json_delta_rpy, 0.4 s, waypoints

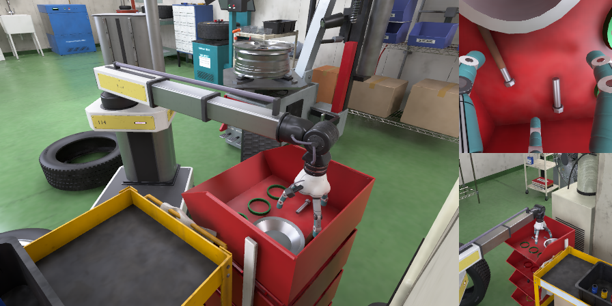R 571 732 35, 1 0 -100, -99 -11 -1, 142, tips 0 -80 147, 70 40 147, -69 40 147. Camera 1159 521 581, -86 -2 -51, -3 100 0

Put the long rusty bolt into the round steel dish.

{"arm": {"position": {"x": 12.9, "y": 0.7, "z": -0.2}, "rotation": {"roll": 0.0, "pitch": 0.0, "yaw": -2.8}, "grip": 0.84, "thumb": {"thumb_x": 0.0, "thumb_y": 12.6, "thumb_z": 0.0}, "index": {"index_x": -13.5, "index_y": -7.2, "index_z": 0.1}, "middle": {"middle_x": 11.1, "middle_y": -6.6, "middle_z": 0.1}}}
